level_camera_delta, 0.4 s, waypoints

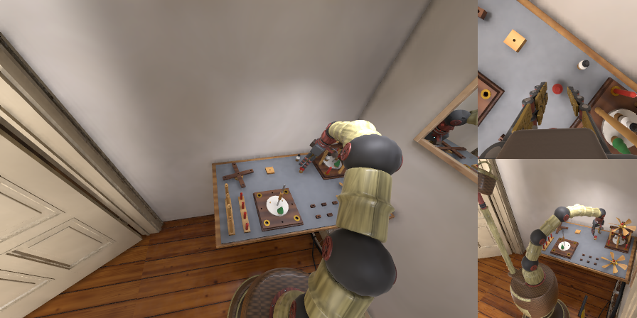R 407 715 659, -17 97 16, 66 -1 75, 46. Base. Camera 826, 0 72 69, 100 0 0

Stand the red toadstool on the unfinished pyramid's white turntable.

R501528499 B500500500
